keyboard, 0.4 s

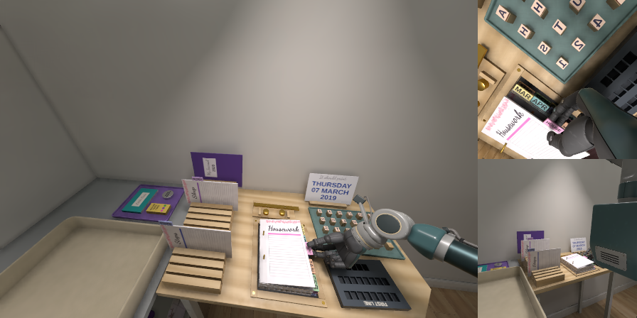R 232 515 272, -93 35 11, 35 94 -2, 15, tips 15 32 124, 23 62 126, 6 62 126, -10 41 65, -21 39 58. Base. Camera 581, 0 55 84, 100 0 0

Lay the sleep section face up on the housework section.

> d16 r22 s1 q1 l1 x1 ring 0 0 1
